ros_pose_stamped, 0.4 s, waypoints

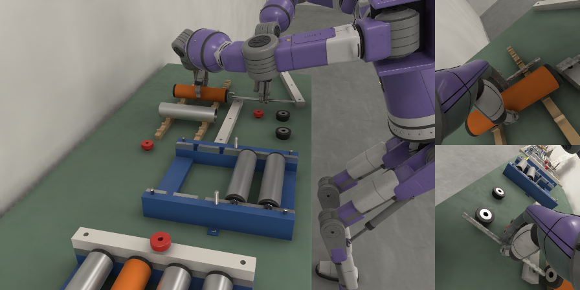R 384 -40 845, 0 0 -100, 0 100 0, 5, tips 16 38 124, 23 59 125, 6 58 125, -10 43 55. L 609 -44 846, 1 0 -100, 3 100 0, 42, tips 15 -18 125, 21 -74 125, 3 -75 125, -13 -75 121. Base. Camera 303 1131 1345, 18 -84 -51, -98 -21 1
right_pose: {position: {x: 0.3839, y: -0.0400, z: 0.8452}, orientation: {x: 0.001, y: 1.000, z: -0.001, w: 0.001}}
right_gripper: {position: 0.0053}
right_thumb: {thumb_x: 0.0157, thumb_y: 0.0383, thumb_z: 0.1237}
right_index: {index_x: 0.0228, index_y: 0.0592, index_z: 0.1245}
right_middle: {middle_x: 0.0059, middle_y: 0.0581, middle_z: 0.1245}
right_ring: {ring_x: -0.0100, ring_y: 0.0433, ring_z: 0.0553}
left_pose: {position: {x: 0.6094, y: -0.0439, z: 0.8460}, orientation: {x: 0.015, y: 1.000, z: -0.002, w: 0.003}}
left_gripper: {position: 0.0416}
left_thumb: {thumb_x: 0.0145, thumb_y: -0.0178, thumb_z: 0.1247}
left_index: {index_x: 0.0212, index_y: -0.0743, index_z: 0.1254}
left_middle: {middle_x: 0.0033, middle_y: -0.0745, middle_z: 0.1253}
left_ring: {ring_x: -0.0125, ring_y: -0.0745, ring_z: 0.1213}
base: {forward: 0.0000, left: 0.0000, turn_left: 0.000}

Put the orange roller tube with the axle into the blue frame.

right_pose: {position: {x: 0.3893, y: -0.0411, z: 0.8458}, orientation: {x: -0.013, y: 1.000, z: -0.002, w: 0.015}}
right_gripper: {position: 0.0000}
right_thumb: {thumb_x: 0.0167, thumb_y: 0.0503, thumb_z: 0.1197}
right_index: {index_x: 0.0228, index_y: 0.0531, index_z: 0.1235}
right_middle: {middle_x: 0.0059, middle_y: 0.0512, middle_z: 0.1215}
right_ring: {ring_x: -0.0099, ring_y: 0.0433, ring_z: 0.0552}
left_pose: {position: {x: 0.6094, y: -0.0443, z: 0.8457}, orientation: {x: 0.016, y: 1.000, z: -0.002, w: 0.003}}
left_gripper: {position: 0.0265}
left_thumb: {thumb_x: 0.0138, thumb_y: -0.0410, thumb_z: 0.1197}
left_index: {index_x: 0.0207, index_y: -0.0617, index_z: 0.1226}
left_middle: {middle_x: 0.0037, middle_y: -0.0675, middle_z: 0.1234}
left_ring: {ring_x: -0.0122, ring_y: -0.0709, ring_z: 0.1204}
base: {forward: 0.0000, left: 0.0002, turn_left: 0.000}
